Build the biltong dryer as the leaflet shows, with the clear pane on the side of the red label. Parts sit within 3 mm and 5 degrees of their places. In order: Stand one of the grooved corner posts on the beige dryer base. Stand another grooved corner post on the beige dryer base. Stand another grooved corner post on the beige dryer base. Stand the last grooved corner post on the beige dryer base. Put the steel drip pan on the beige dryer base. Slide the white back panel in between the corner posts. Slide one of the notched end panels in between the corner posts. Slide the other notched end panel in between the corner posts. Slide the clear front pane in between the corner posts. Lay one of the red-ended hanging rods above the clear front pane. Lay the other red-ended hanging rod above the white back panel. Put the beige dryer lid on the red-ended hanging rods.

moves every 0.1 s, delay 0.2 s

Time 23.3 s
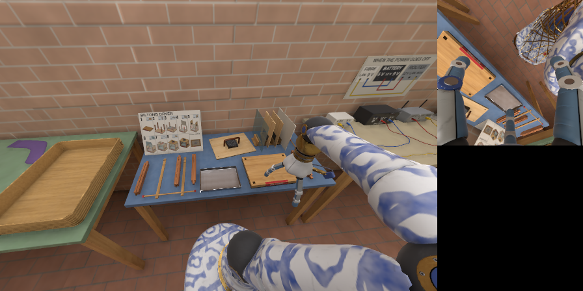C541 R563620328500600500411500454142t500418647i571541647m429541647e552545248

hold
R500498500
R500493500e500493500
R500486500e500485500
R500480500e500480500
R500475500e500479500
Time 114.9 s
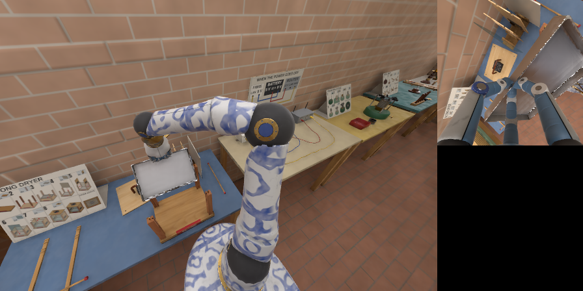C541 R433616359480590539541544420000t500494646i504507646m495507646e521542308

R504546499
R505546499500499500500e492509515
R505547500e490511518
R505546500e487512518
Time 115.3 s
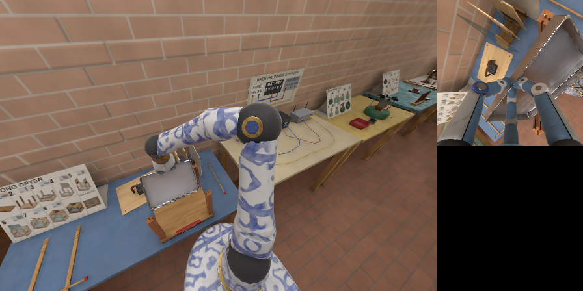C541 R434637359480590539542544420000t500494646i504507646m495507646e517544312

R505546499500499500500e486513519
R504545499e486516520
R503539499e487516519
R503532499e490516517
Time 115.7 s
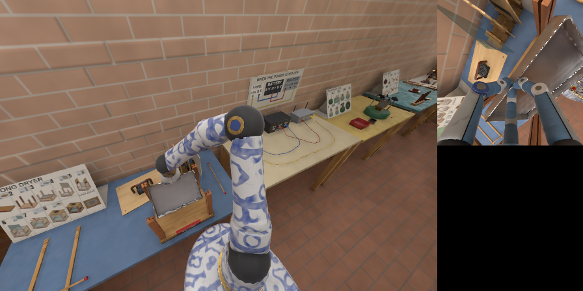C541 R436658360479590539542544421000t500494646i505507646m495507646e512549321

R502526499e493515516
R501524499
R501521499
R501517499
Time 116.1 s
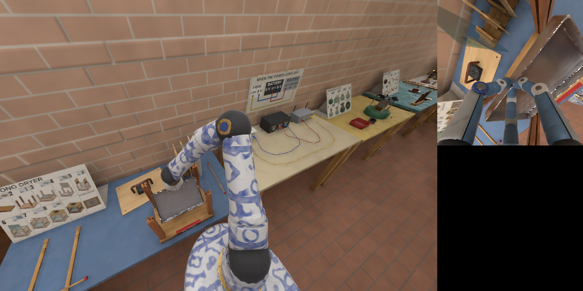C541 R437672359479590539542545421000t500494646i504507646m495507646e507557329

R501510499
hold
hold
hold
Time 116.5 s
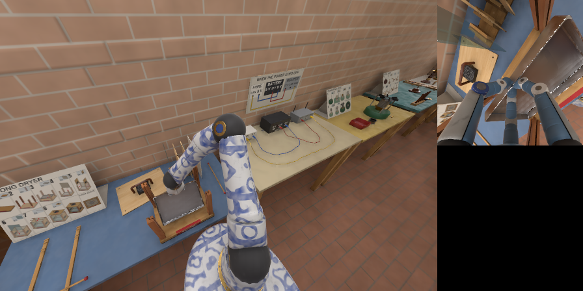C541 R437679359479590539542545421000t500494646i504507646m495507646e504562334

R500499500
hold
hold
R500506500496500499500
R500513500493500498500
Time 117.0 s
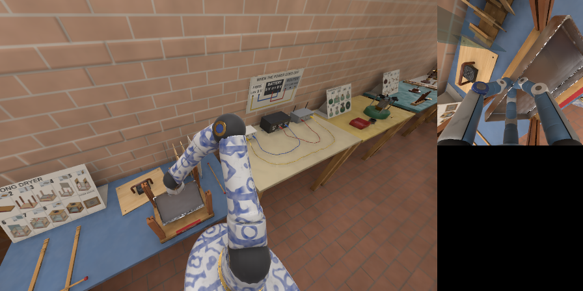C541 R437679359479589540542545421000t500494646i504507646m495507646e504562334

R500516501492500497500
R500517502492500496500
R498517503491500495500
R497518506490500495500
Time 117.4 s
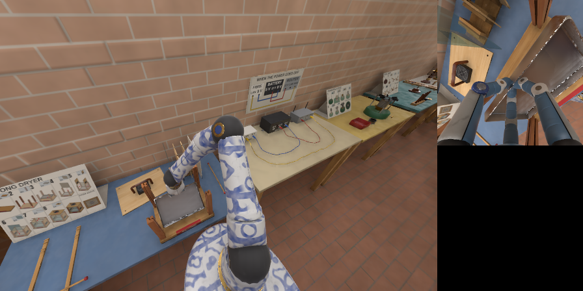C541 R437684359482593532543537418000t500494646i504507646m495507646e503565336

R496520509489500495500
R495521510488501494500
R496522508488501493500
R497523506489500494500
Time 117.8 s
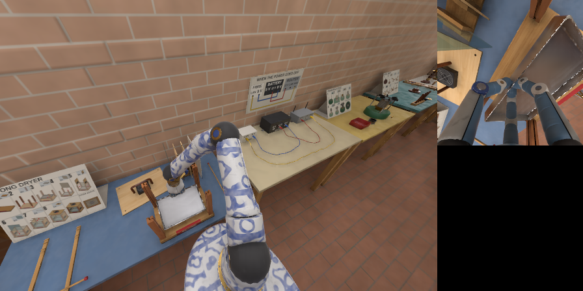C541 R436693362489598517546521413000t500494646i504507646m495506646e502576343

R498522504489500494500
R498520503490501494500
R498518502492500496500m532479468
R499515502494500497500
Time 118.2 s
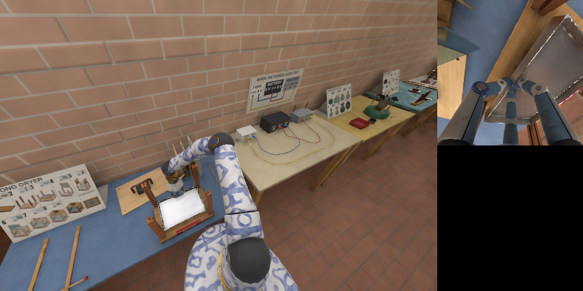C541 R435703364499600499546499411000t500494646i504506646m495506646e499592350

R500510502496501497500e496518503
R500507501497500498500
R500504500
hold
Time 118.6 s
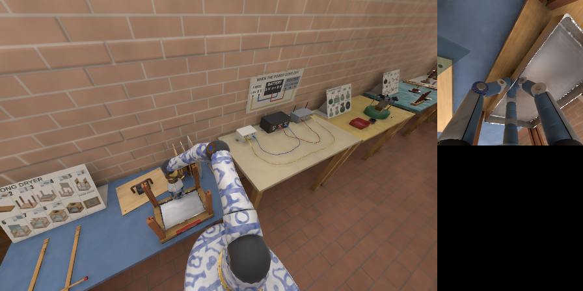C541 R434710365504599488545487411000t500494646i505506646m495506645e496603352

hold
hold
hold
Rt500515491i482488487m518488487
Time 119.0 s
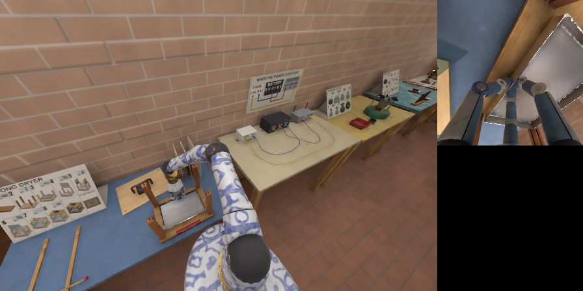C541 R434711365505599487545486412000t500493646i505506646m495506646e496604352

Rt500499500i499500500m501500500
Ri501500500m499500500
Rt500499499i501500499m499500499
Rt500499499i501500499m499500499
Rt500498499i502501499m498501499
Rt500491500i509503500m492503500
Ri511503500m489503500
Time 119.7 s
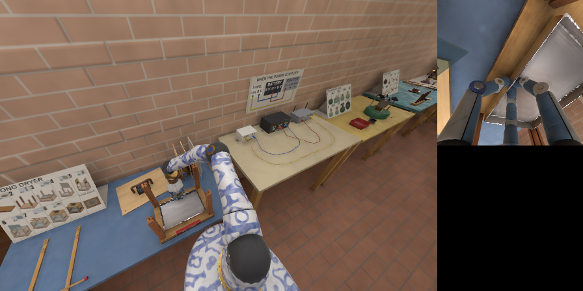C541 R434711365505599487545486412005t500490646i507508646m492508646e496604352

R500500500t500494501i508501501m492502501
Ri503500501m497500501
hold
hold
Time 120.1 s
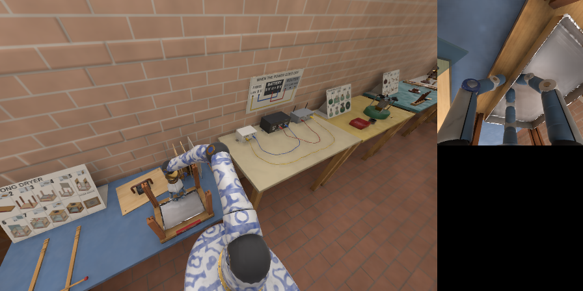C541 R434711365505599487545486412023t500481647i517510647m483510646e496604352

hold
R500490500
R500480500i500499500
R501476499500501500500
R501473498500503500500t500499500i501500500
R501467494500507500500
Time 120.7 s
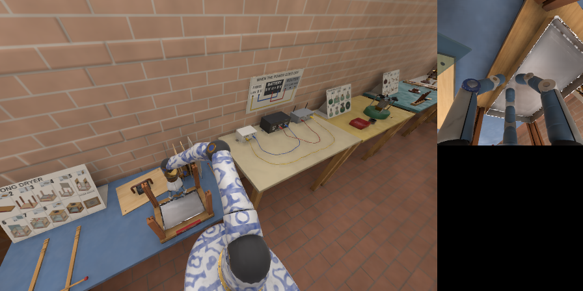C541 R434706365505599487545486412022t500481647i517510647m483510646e497601352

R501460489501512501500
R502451484502517502500
R503444482502521503500e520454483
R505442489502523503500e522457480
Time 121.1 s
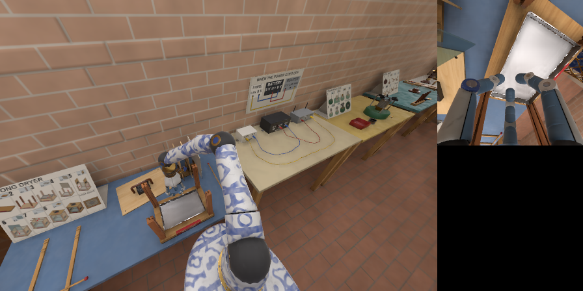C541 R434690361501599489532489406023t500480647i517510647m483510646e501589349

R508444501502524502500e521461478
R510450520502523502500
R513455537502523503500
R514458545502523503500
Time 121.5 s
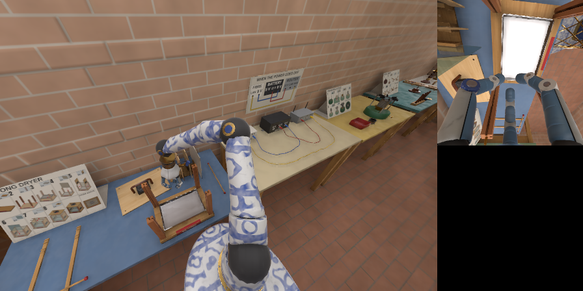C541 R437664359494600495498494400023t500480647i517510647m483510646e510569340

R514460547502523503500
R514465548503523503500
R514475550503523502500
R512495554503523503500
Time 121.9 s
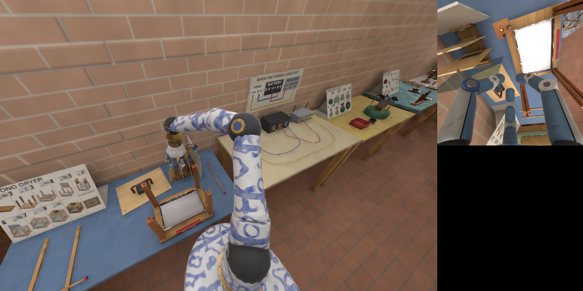C541 R443646379488599501464497407023t500480647i517510647m483510646e516562335

R509516556504523503500
R509524558504523503500
R509525556504522503500
R509525555505522503500e487535521
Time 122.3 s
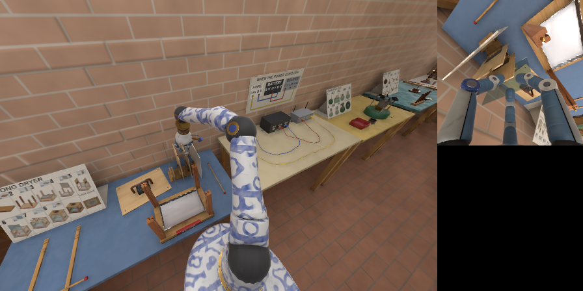C541 R448646403486599509434498425023t500480647i517510647m483510646e514567339

R508524552505521503500
R506519541504516502500
R504513527503511501500
R502507514
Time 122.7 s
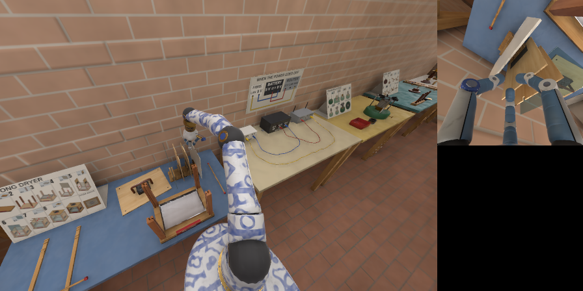C541 R452657426486597518414497450023t500480647i517510647m483510646e508582347

R501502505502502500500
hold
hold
R499501500
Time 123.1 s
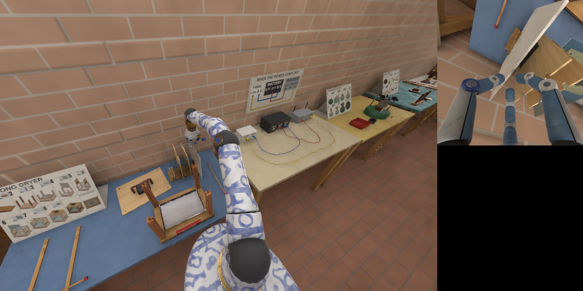C541 R453659431487597521410497456023t500480647i517510647m483510646e504589350

hold
hold
hold
R500507501500499500500
R499514503
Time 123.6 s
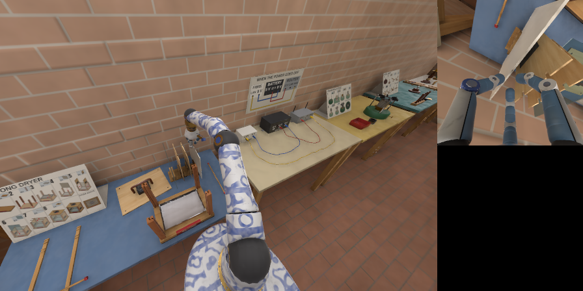C541 R453659431487597521410498456023t500480647i517510647m483510646e504588350

R499516503
R500515501
R501514499
R500512500t500503500i497499500m502499500
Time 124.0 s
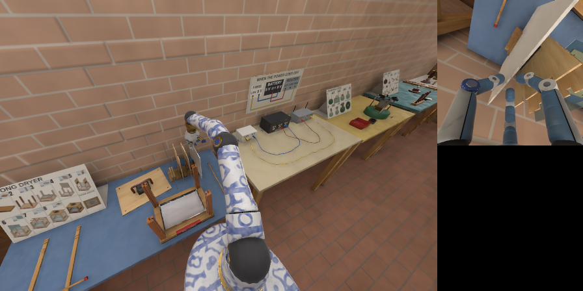C541 R453664432487597521411498455023t500480647i517510647m483510646e504592350

R500507500t500505500i495498500m504498500
R500503500t500505500i495498500m504498500
Rt500505500i495497500m504497500
Rt500505500i495497500m504497500
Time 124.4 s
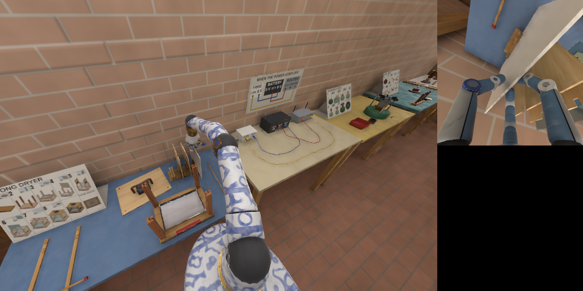C541 R453669432487597521410498456019t500483647i515509647m485509647e504593351

R500500500t500505500i495497500m504497500
Rt500505500i495497500m505497500
Rt500500499i495496499m500500499
Rt500502499i498498499m502499499
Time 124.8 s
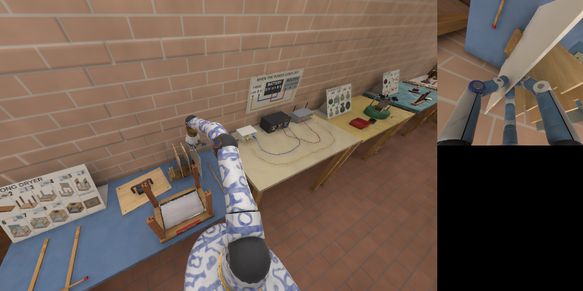C541 R453670432487597521410498456008t500488647i510506647m489506647e504594351

Rt500514493i485490490m515491491
Rt500524486i473483477m527484479
Rt500530478i467479466m532480469
Rt500529479i468479467m530480470
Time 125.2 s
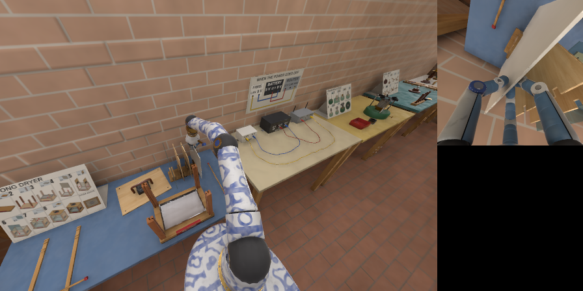C541 R453670432487597521410498456003t500490647i506505647m493505646e504594351

Ri469479468m531481470
Ri469480468
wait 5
R501490500
R501481500
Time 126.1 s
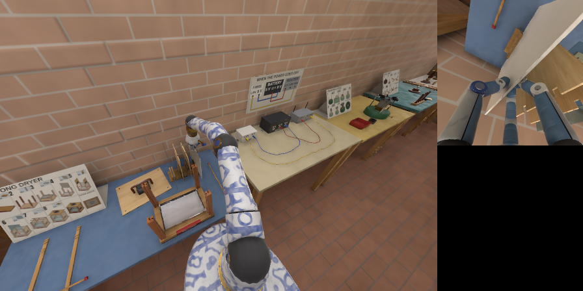C541 R453670432487597521410498456000t500491646i505505646m495505645e504594351

R500477499
R499476500
R500476500
R500476500
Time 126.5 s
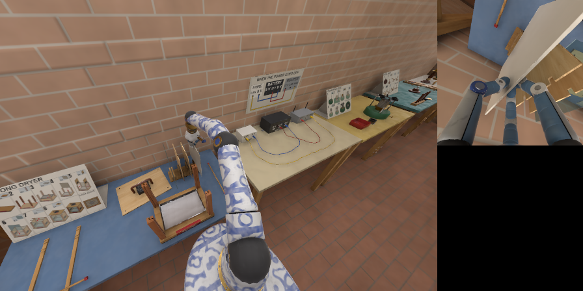C541 R453662432487597521410498456000t500491646i505505646m495505645e504591350

R501478500
R500483500
R500490500
R500496499
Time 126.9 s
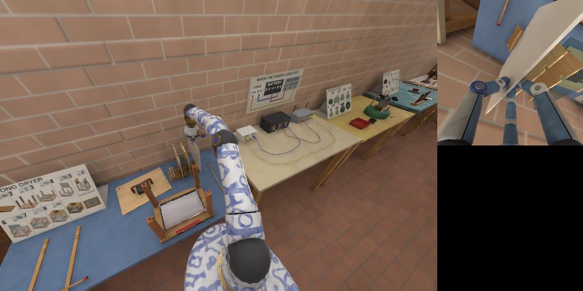C541 R453652432487597521411498455000t500491646i505505646m495505645e503588349

hold
hold
hold
hold
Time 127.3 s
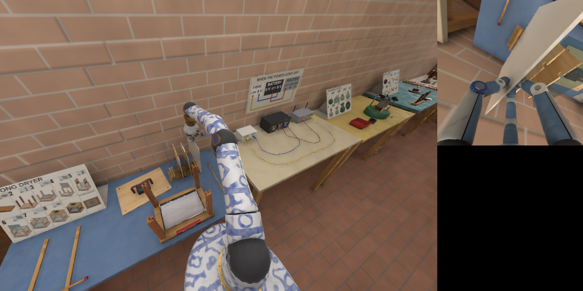C541 R453651432487597521411498455000t500491646i505505646m495505645e502587349

R500500500
hold
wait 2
R506491493500504500500
R513481486500509500500
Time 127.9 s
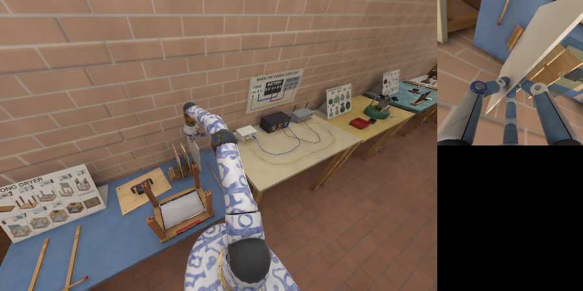C541 R453651432487597521411498455000t500491646i505505646m495505645e502587349

R522469478500513500500
R526461473499516500500
R529456470499519500500e524457472
R530455469499520500500
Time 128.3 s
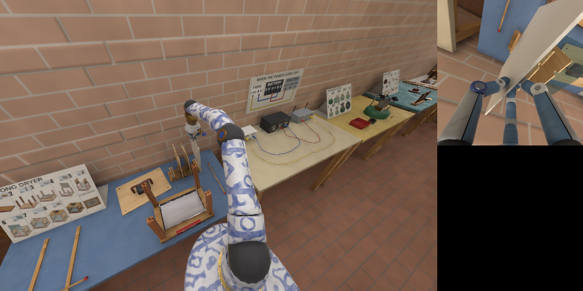C541 R458643427490597523406498467000t500491646i505505646m495505645e509575344

R530456469499519500500
R529455468498519500500
R529455468498520500500
R529455469498520499500
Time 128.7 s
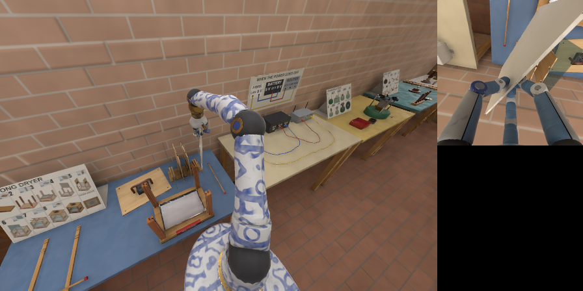C541 R471624413496597525400497495000t500491646i505505646m495505645e518556329

R529454469498520499500
R523457469499520500500
R497470468499520500500
R468484467499520499500
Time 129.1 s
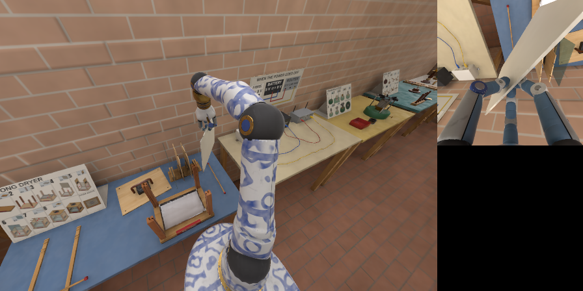C541 R484604399504597524403498525000t500491646i505505646m495505645e520544312

R451492468499520499500
R447495469499520500500
R446497471499520500500
R444501474499519500500
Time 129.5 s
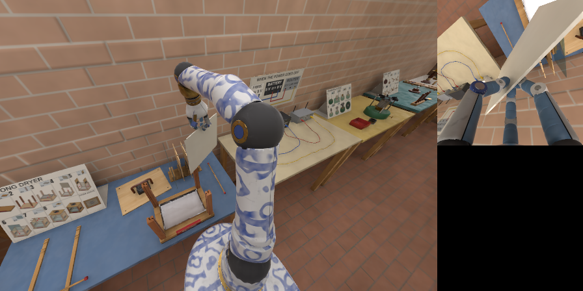C541 R474596385511597521416498554000t500491646i505505646m495505645e513540304

R443508479499519500500e469516522
R445513483500519500500e464521524
R450514487500517500500e462522519
R458512489500513500500
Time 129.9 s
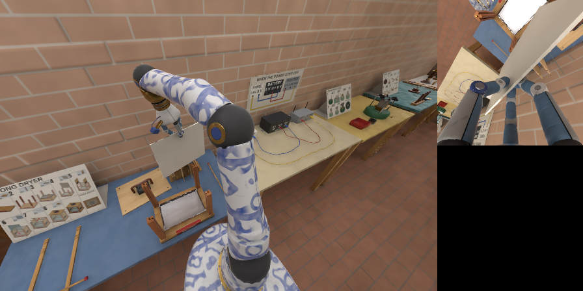C541 R450597373517597515435500576000t500491646i505505646m495505645e501544311

R473510493500509500500
R487510497500505500500
R496509499
R500508499
